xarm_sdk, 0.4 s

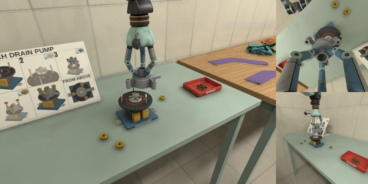R 461 256 206, 0 -1 -100, 69 73 -1, 26, tips 0 -20 145, 19 11 145, -18 10 145. Camera -51 311 422, 86 -6 -51, -10 -99 -5
arm.set_servo_cartesian([461.2, 255.7, 206.0, -179.4, 0.3, 136.6])
arm.set_gripper_position(153)
arm.move_thumb(0.0, -20.1, 145.4)
arm.move_index(18.6, 11.1, 145.2)
arm.move_middle(-17.8, 10.3, 145.1)

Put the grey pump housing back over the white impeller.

arm.set_servo_cartesian([464.2, 287.5, 199.4, -179.7, 0.2, 136.8])
arm.set_gripper_position(63)
arm.move_thumb(0.0, -2.7, 137.3)
arm.move_index(-3.0, -1.3, 133.2)
arm.move_middle(3.1, -1.6, 133.3)
